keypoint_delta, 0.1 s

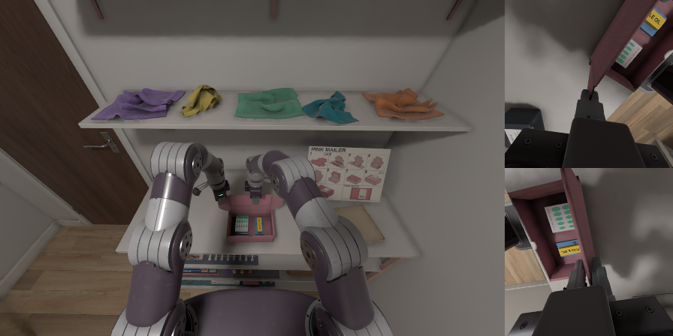R 15 695 503, 0 100 -1, 0 1 100, 14. L -143 689 491, 0 100 1, 37 1 -93, 2. Base. Camera 858, 0 70 72, 100 0 0

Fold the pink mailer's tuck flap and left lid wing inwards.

R500500500500500504500500495 L507500488505500505498500490 B500500500
